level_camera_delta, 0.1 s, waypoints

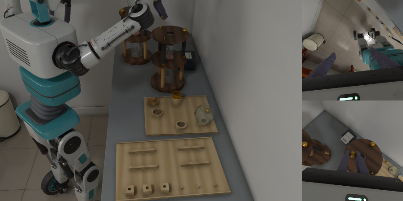R 65 580 1430, 42 87 28, 55 0 -83, 23. L -499 640 1461, -17 97 -19, 75 0 -67, 128. Base. Camera 984, 0 63 78, 100 0 0

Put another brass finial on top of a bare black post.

R487523515500499501493 L500500500501500499500 B500500500
